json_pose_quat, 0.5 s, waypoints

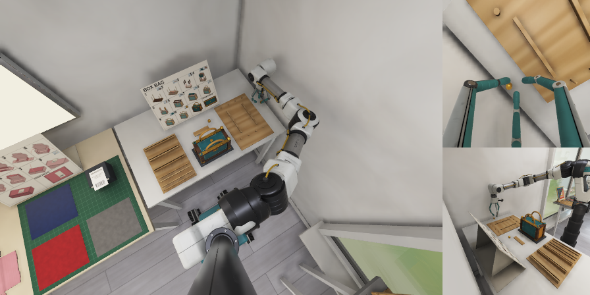R 550 -623 60, -1 -5 -100, 93 37 -3, 31, tips 0 -22 199, 19 10 199, -19 11 199. Base. Camera 32 -40 1117, 31 -18 -93, -50 -87 0
{"arm": {"position": [0.550, -0.623, 0.060], "rotation": [0.010, 0.560, 0.828, -0.024], "gripper": 0.031, "thumb": [0.000, -0.022, 0.199], "index": [0.019, 0.010, 0.199], "middle": [-0.019, 0.011, 0.199]}, "base": [0.000, 0.000, 0.000]}

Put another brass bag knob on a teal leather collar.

{"arm": {"position": [0.561, -0.663, 0.045], "rotation": [0.019, 0.502, 0.864, -0.027]}}
